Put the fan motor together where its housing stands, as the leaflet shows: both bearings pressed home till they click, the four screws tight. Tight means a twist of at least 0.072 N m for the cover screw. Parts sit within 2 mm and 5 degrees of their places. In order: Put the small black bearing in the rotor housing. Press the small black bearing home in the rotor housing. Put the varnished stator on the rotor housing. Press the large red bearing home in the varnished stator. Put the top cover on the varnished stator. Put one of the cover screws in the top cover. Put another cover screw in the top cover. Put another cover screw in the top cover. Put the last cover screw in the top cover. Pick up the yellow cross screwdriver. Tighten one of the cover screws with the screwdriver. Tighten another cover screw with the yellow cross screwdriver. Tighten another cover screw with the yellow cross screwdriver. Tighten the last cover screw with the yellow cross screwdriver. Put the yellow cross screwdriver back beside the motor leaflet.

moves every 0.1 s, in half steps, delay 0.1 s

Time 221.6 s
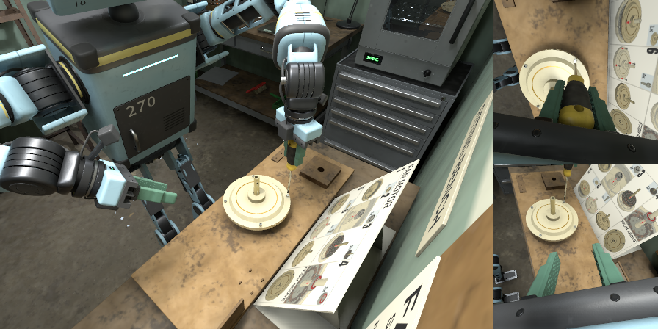C544 R460602336574561528556466425047e343565321 L529619376500600500551500414032e523541449

L498502501500542500500e516520506
L498504501500580500500
L501506502500598500500
L500504500500602500500
L498504501500600500500
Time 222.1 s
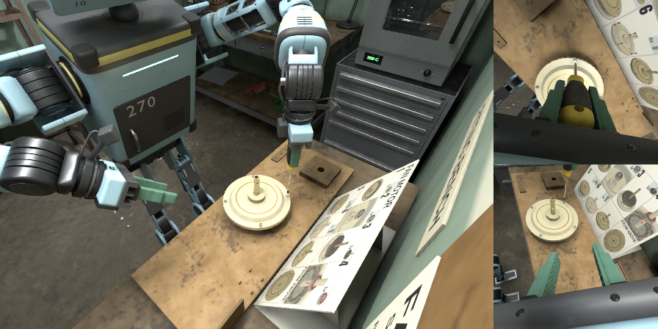C544 R460602336574561528556466425047e343565321 L529619376500600500495500400032e527545451

L500504500500592500500
L500512500500558500500
L500518500500530500500
L498514501500554500500
L497506499501594502500
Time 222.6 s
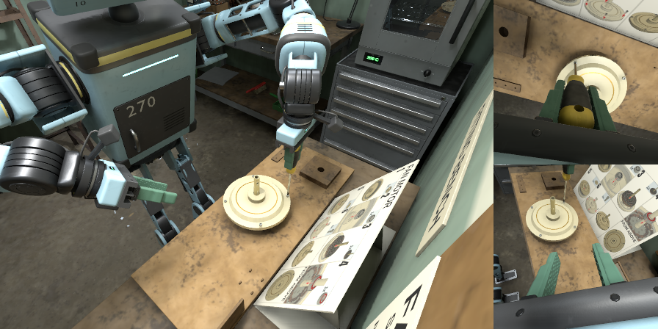C544 R460602336574561528556466425047e343565321 L529622376501600500438500421032e530550451

L497506499501616502500e508518503
L500506500499620503500
L498506501499620503500
L498506501501620502500
L498506501500620500500
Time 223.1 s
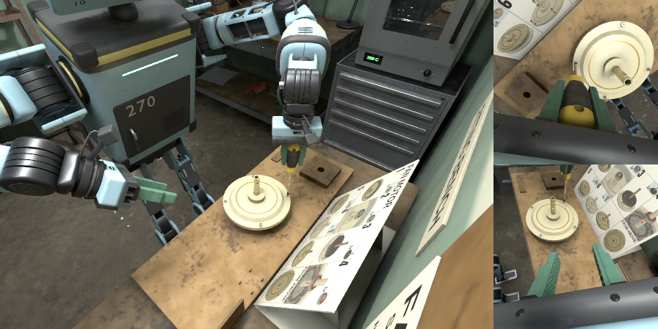C544 R460603336574561528556466425047e343565321 L528622376500600500401501517032e532555452

L500506500501612502500e506514504
L500506500501572502500
hold
L500506500498504501500
hold
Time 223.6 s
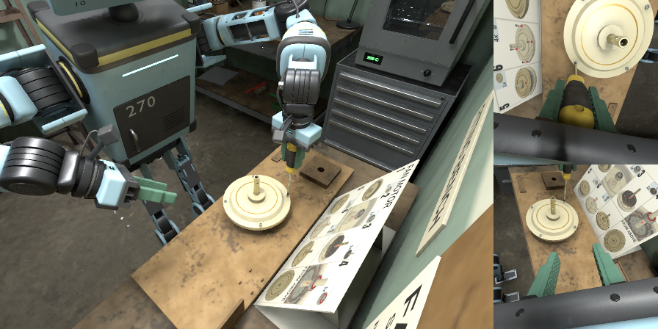C544 R460602336574561528556466425047e343565321 L528622376500600500432500573032e533558452

hold
L502506499500544500500
L502506499500588500500
L502506499500604500500
L502506499500606500500e503512503
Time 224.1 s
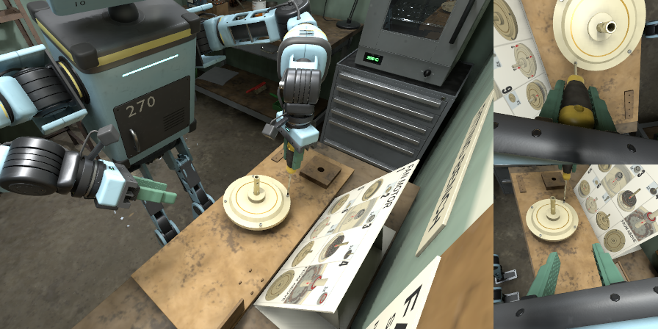C544 R460602336574561528556466425047e343565321 L528622376500600500467500594032e534559453

L502506499498606501500
L502506499498606501500
L502506499499606498500
L501506497499600498500e503508501
L501506497498562501500
